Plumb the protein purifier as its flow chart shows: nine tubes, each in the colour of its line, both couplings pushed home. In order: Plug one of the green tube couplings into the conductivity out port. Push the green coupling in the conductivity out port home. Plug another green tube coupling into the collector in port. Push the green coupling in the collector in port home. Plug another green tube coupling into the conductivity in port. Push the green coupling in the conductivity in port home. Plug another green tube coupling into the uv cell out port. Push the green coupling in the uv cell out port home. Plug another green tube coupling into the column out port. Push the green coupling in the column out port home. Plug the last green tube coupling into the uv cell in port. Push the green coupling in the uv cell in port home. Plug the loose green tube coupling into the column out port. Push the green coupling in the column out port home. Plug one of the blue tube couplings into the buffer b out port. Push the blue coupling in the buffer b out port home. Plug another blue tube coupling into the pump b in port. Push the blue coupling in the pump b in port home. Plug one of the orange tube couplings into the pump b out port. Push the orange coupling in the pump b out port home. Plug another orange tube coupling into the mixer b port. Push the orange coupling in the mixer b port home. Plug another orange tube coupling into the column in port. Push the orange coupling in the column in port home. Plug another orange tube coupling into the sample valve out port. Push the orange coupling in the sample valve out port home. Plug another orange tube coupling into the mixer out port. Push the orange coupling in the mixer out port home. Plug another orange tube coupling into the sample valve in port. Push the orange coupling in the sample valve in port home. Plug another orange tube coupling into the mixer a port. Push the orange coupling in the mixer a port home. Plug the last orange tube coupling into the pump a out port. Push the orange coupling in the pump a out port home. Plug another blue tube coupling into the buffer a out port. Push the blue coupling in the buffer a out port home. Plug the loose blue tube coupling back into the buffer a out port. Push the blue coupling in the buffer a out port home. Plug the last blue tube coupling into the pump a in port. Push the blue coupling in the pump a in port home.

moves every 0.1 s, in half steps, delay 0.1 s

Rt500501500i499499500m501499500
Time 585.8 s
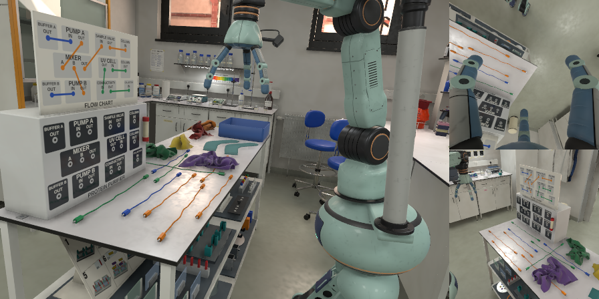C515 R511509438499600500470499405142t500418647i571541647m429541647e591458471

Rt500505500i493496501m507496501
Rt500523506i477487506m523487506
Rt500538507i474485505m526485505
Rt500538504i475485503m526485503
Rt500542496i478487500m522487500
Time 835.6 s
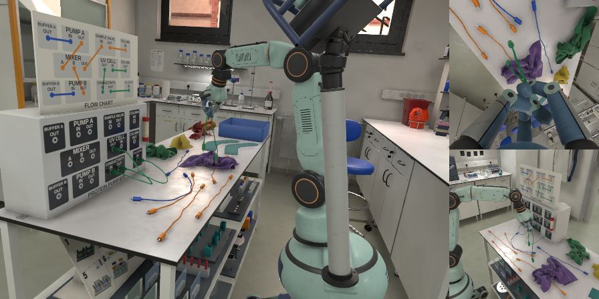C515 R491548559483593534459462583018t500531594i496497634m513493612e561492475

hold
hold
hold
hold
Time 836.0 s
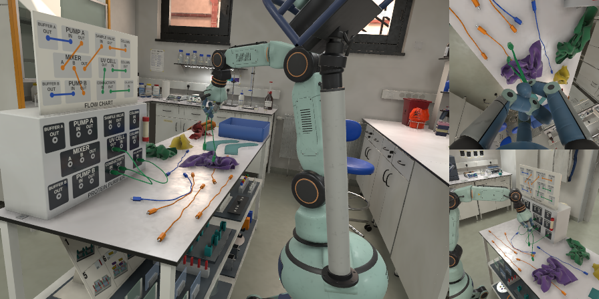C515 R491548559483593534459462583018t500531594i496497634m513493612e561492475

hold
Rt500497508
hold
Rt500497508
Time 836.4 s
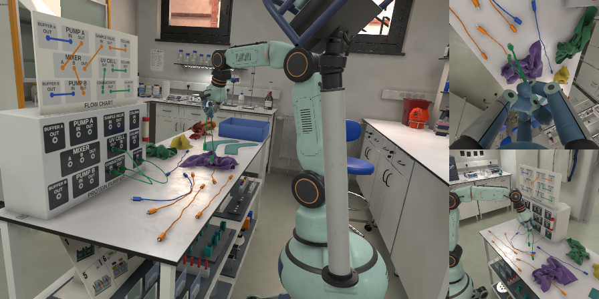C515 R491548559483593534459462583018t500531594i496497634m513493612e561492475

hold
hold
hold
hold
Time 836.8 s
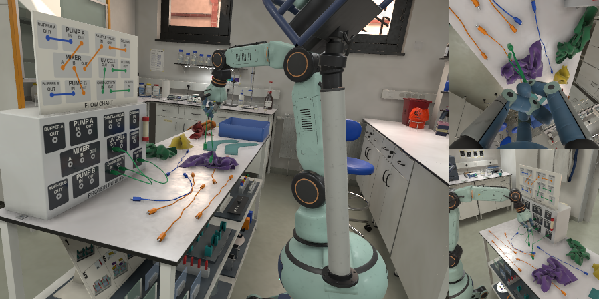C515 R491548559483593534459462583018t500531595i496497634m513493612e561492475

hold
Rt500498508
Rt500498508
Rt500497508
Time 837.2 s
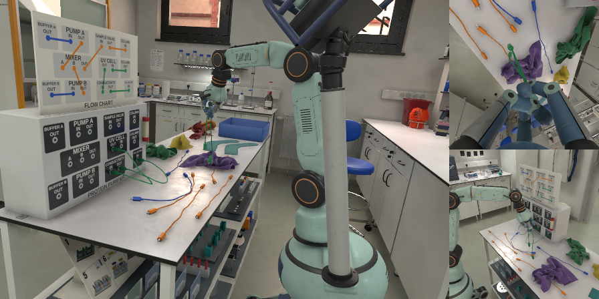C515 R491548559483593534459462583018t500531594i496497634m513493612e561492475

Rt500497508
hold
hold
Rt500497508
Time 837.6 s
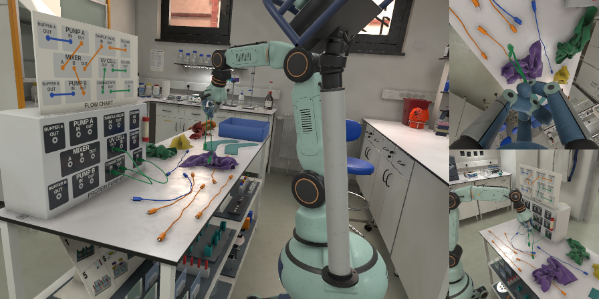C515 R491548559483593534459462583018t500531594i496497634m513493612e561492475

hold
hold
R501510499
R503522500
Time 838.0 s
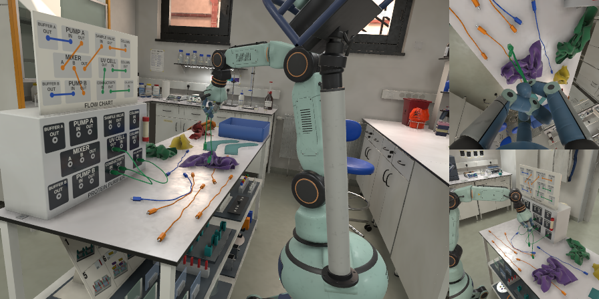C515 R491549559483593534459462583018t500531594i496497634m513493612e561492475

R506534497500502500500
R504544493t500497508
R503546486
R503544480499502499500t500497508
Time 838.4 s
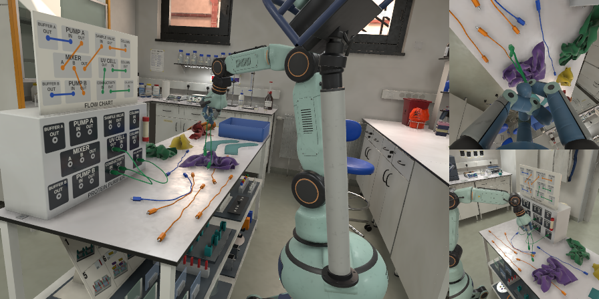C515 R492558557484593534460462584018t500531594i496497634m513493612e562492474

R502538470500504500500
R499532465500504500500
R497526458t500497508
R495522455500502500500
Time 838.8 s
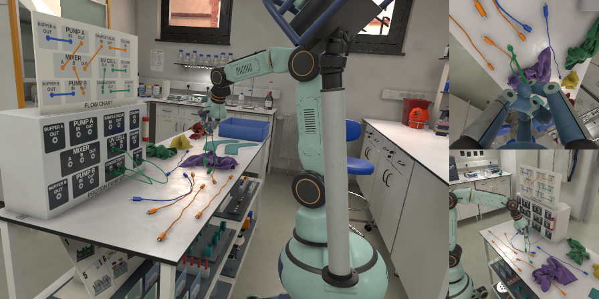C515 R491565550485593534462463585018t500531595i496497634m513493612e564492472

R493518453500504500500
R490514453500504500500
R488514456499504499500
R485512456499504499500t500497508
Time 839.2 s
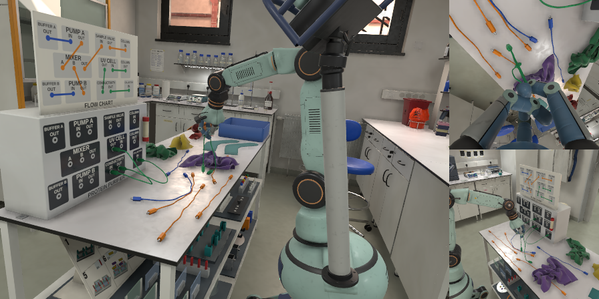C515 R490568541486593535464462585018t500531594i496497634m513493612e567491470

R482510456500504500500
R476508456500504500500t500497508
R471508462
R465508467500502500500t500498509
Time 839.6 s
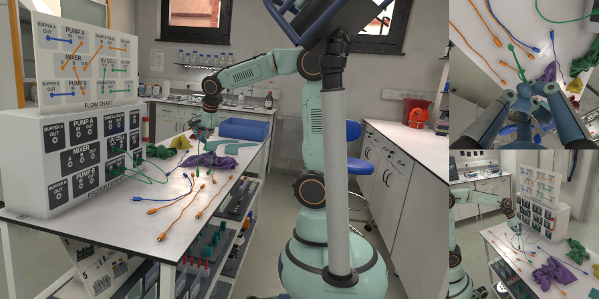C515 R484571531487593535467462587018t500531594i496497634m513493612e567491471

R459506476499504501500
R453506481t500497508
R451506490500502500500
R449506497500502500500
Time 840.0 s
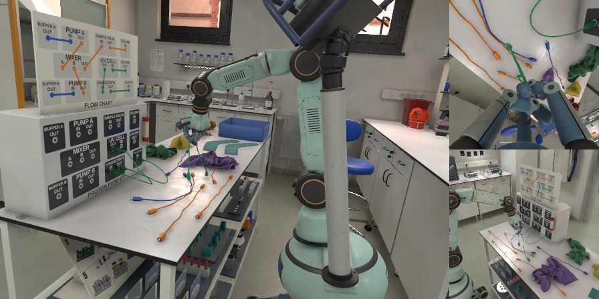C515 R475572527488593536469463587018t500531594i496497634m513493612e560492474

R453504501t500497508
R460504505500502500500t500497508
R469502505
R477502503
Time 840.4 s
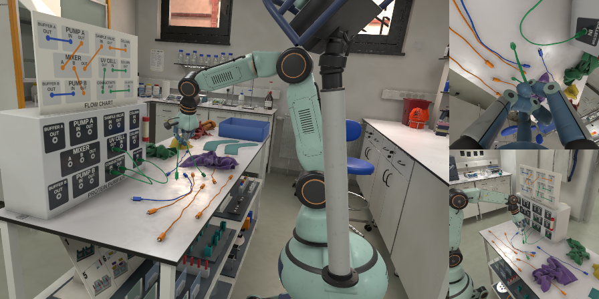C515 R467573527489593536470463588018t500531594i496497634m513493612e554494476

R489502500
Rt500497508
hold
hold
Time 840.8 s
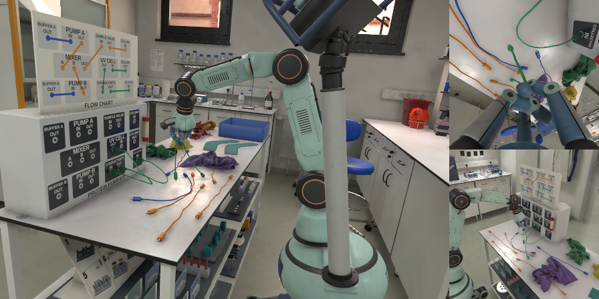C515 R465573527489593536470463588018t500531595i496497634m513493612e551495477

hold
hold
hold
R500512500t500497508
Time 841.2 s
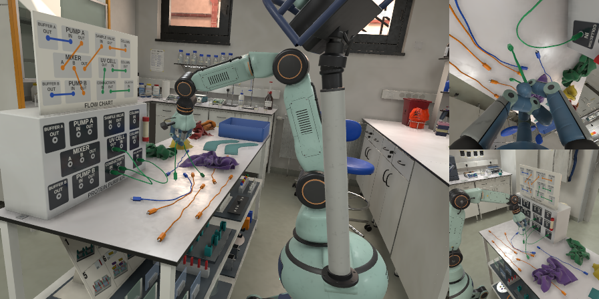C515 R465573527489593536470463588018t500531594i496497634m513493612e551495477

R503524497
R514534500497498500500t500497508
R528540503t500497509
R537540506497496500500
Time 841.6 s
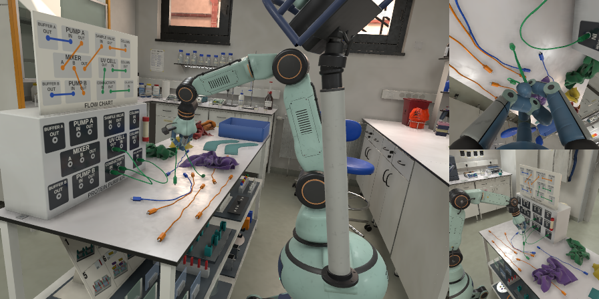C515 R467579528489593535469464588018t500531594i496497634m513493612e551495477

R540536506496496499500
R544534507494496497500
R544534507493496499500
R542536506493496499500
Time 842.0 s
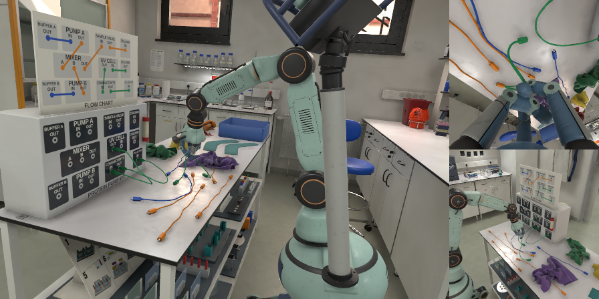C515 R475587529488594531467467588018t500531594i496497634m513493612e555494477

R540536506494496497500t500497508
R537538506494496497500t500497508
R538540504496496499500
R535542504496496499500
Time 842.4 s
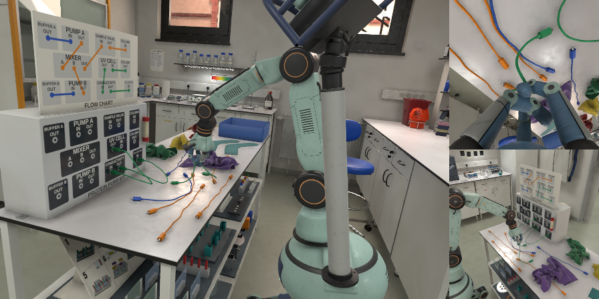C515 R485596530489596526463471588018t500531594i496497634m513493612e557493476

R531542503496496499500
R525540503496498499500t500497508
R523538500
R517530500
